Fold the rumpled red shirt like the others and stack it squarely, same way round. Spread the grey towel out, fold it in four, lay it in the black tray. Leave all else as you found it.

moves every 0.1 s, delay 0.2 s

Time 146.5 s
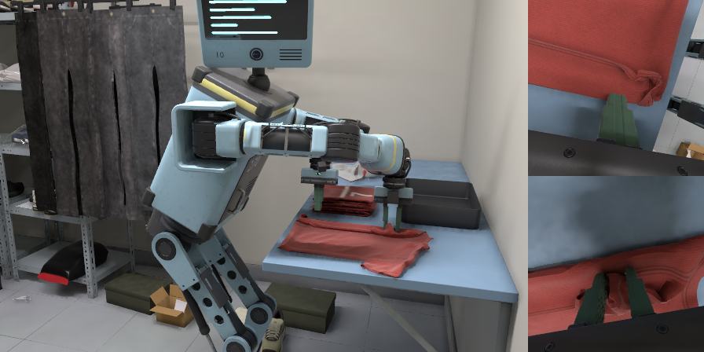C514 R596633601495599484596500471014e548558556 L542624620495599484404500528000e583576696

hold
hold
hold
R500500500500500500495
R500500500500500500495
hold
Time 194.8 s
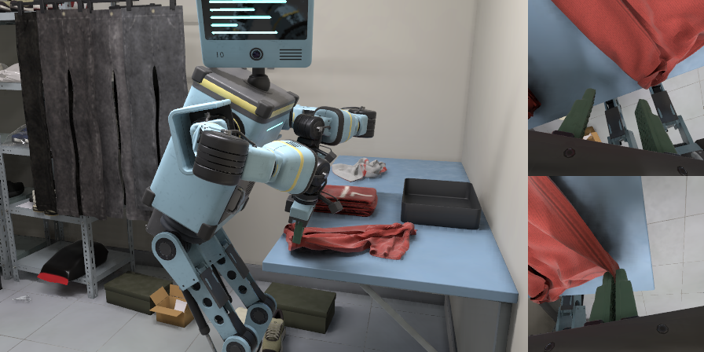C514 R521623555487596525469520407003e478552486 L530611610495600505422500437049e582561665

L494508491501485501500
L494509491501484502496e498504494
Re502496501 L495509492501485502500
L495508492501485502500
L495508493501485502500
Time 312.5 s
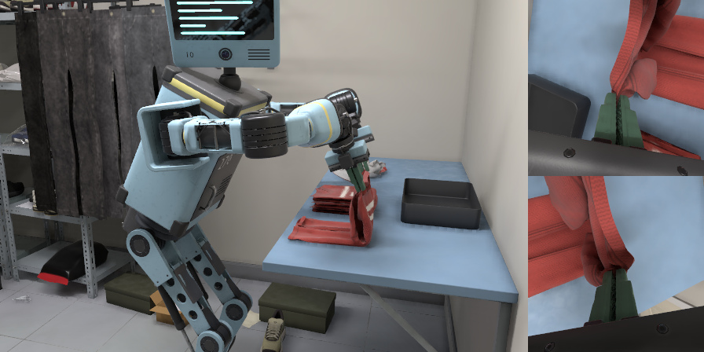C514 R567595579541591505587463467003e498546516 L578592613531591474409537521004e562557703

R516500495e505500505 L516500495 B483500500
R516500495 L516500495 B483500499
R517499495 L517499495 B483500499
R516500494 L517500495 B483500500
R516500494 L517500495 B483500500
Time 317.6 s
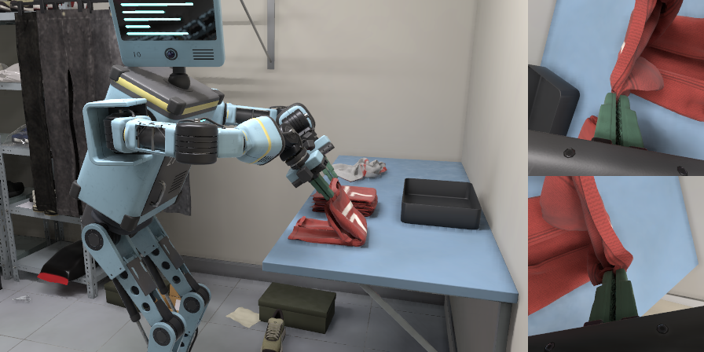C514 R545603586566575498569437464003e460554528 L553601620556575465422562508004e522567716

R486512504499501493500 L486514504497498494500
R487513504499502493500 L486514504497498494500
R488513503499502493500 L487515504497498494500
R488515503499502494500 L488516503497499494500
R488516503499501494500e498513500 L488517503498499494500
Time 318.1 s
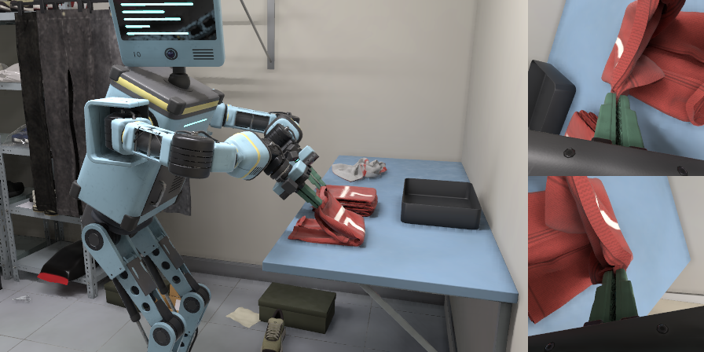C514 R538610587576565494559428463003e457561526 L545608622566566463430571502004e520573719

R489516504499501493500 L489518504498498494500
R491516503499502493500 L490519503498498494500
R492517503499502494500 L492519502498498494500
R493517502499501494500 L493520502498498494500
R495517502498501494500 L493520502498498494500e495515498
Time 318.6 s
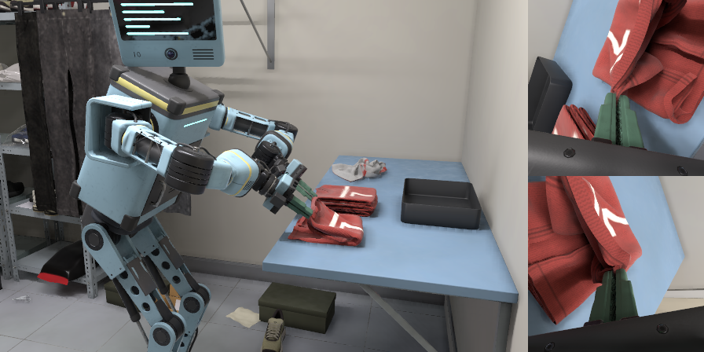C514 R532619589582556491549421463003e456570526 L539618624574556462438579497004e518583719

R496516501498501495500 L495518502498499494500e496512498
R497512501499501496500 L497515501499499496500
R498508500 L498510500499499498500
R499504500500501499500 L499504500
R500501500
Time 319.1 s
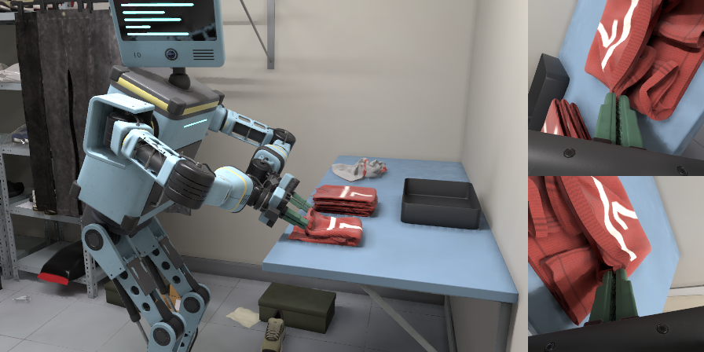C514 R530626589587549488542417464003e455578528 L537627625579549463445583493004e515589718

hold
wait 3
R500500500499500499500 L500500500500500499500
R499500501499500498500 L499500501500500498500
R497501501499500497500 L497501501499499497500
R496501501499501497500e501502502 L496501501499499497500
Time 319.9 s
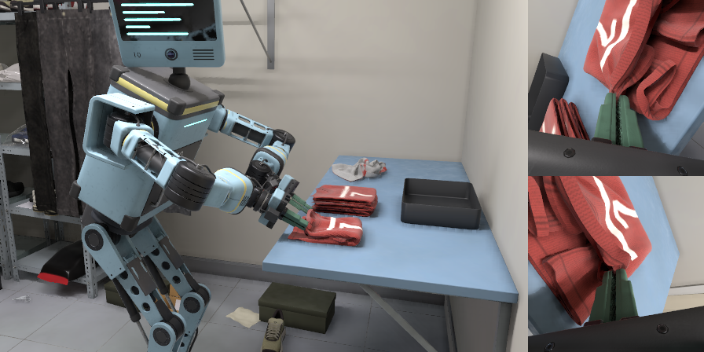C514 R530626589587547487541416464003e455579528 L537627625579548463446584493004e515590718

R495501501499501497500 L496501501499499496500
R496500502499501497500 L496500502499499496500
R496502502499501497500 L495501502499499497500
R496501502499501496500 L496500501499499497500
R496501501499501496500 L496501501499499496500
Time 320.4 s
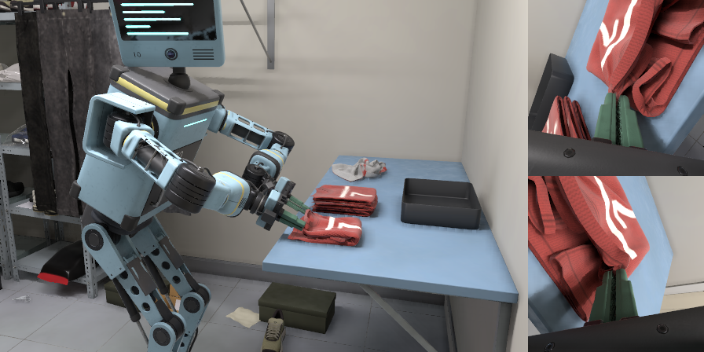C514 R528627590589542485535413466003e455581529 L534628626583542463452587490004e514592718

R496501501499501496500 L496501501499498496500
R497500501 L497501501
R498500501499500498500 L498500501500499498500
hold
hold
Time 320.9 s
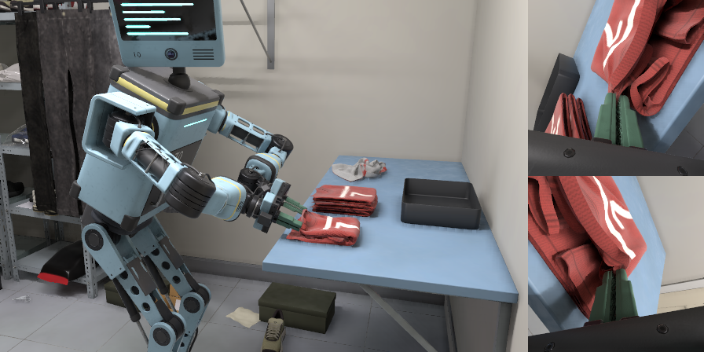C514 R526627591591537483530411466003e455583530 L533628626586537464456589488004e513594716

hold
R497500500500501499500 L498500500500500499500
R494500501 L496501501499500498500
R491501502500501498500 L494501502499500498500
R489501502500501497500 L493501502499500498500
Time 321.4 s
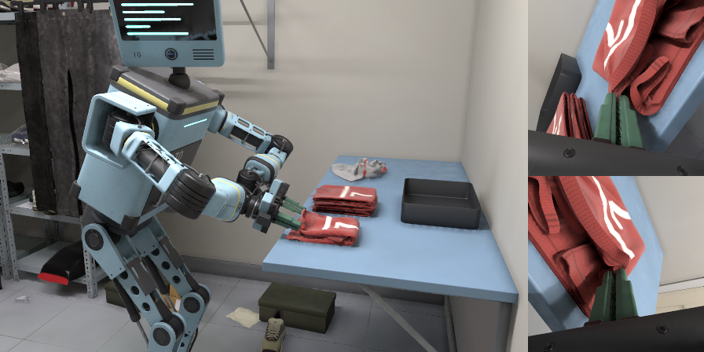C514 R525627591592535482528410467003e455584531 L531628627587535464459590487004e513595716

R488500503500501497500e500504502 L492501502499499497500
R489500503499501497500 L492501502499499497500
R492500502 L494501502499500498500
R494501502500501499500 L496501502
R496501501 L498501501500500499500
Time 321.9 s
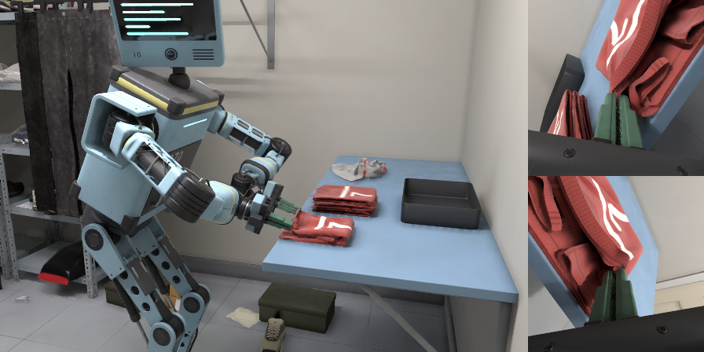C514 R519628592593531481523408467003e454587531 L528629628588530464463592486004e511598716

R499500500500500499500 Le501498497
hold
hold
R497501501 L497500501
R494501502 L494500502
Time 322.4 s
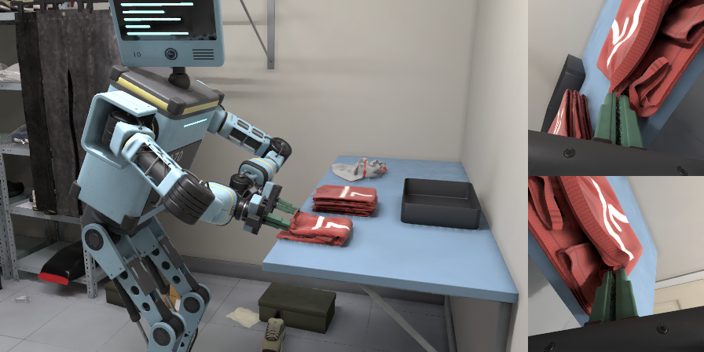C514 R519628593593530480522408467003e454588532 L527629628589530464463592486004e512597715

R491501503 L491501503500499500500
R489502503 L489502504
R487502503 L487502504
R487502504 L487502504
R488502504e501503503 L487502504
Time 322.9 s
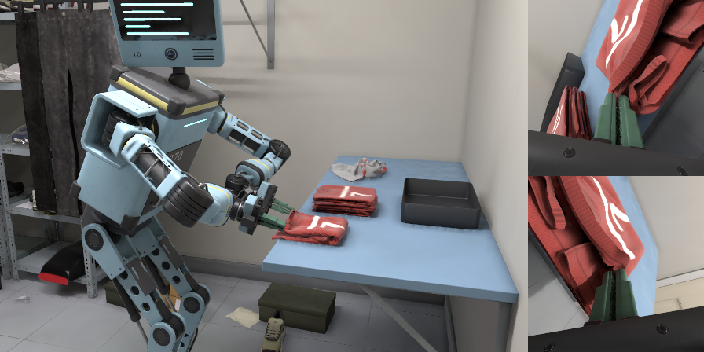C514 R513629594593530480522408467003e453590532 L522629630589530465463592485004e510600715

R488502504 L488502504500499500500
R491501503 L490501503
R493502502 L493501502
Le501499498
L499501500
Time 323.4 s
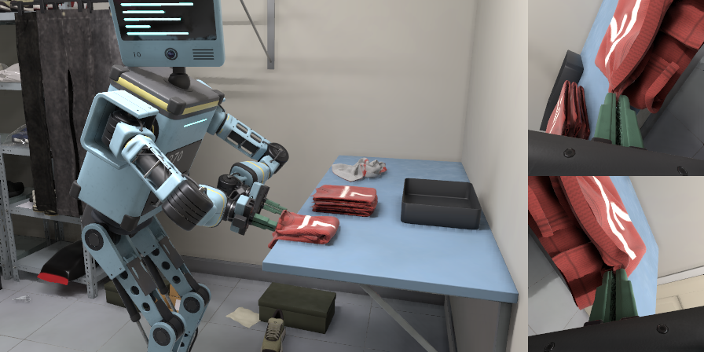C514 R508630596593530480523408467003e453592533 L516630631589530466463592485004e508603715

hold
L500500500
hold
hold
hold
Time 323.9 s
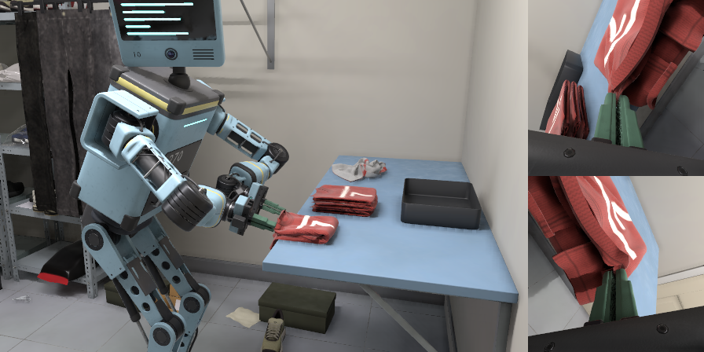C514 R508630596593530480522408467003e453592533 L516630631589530466464592485004e509602714

hold
hold
hold
hold
hold
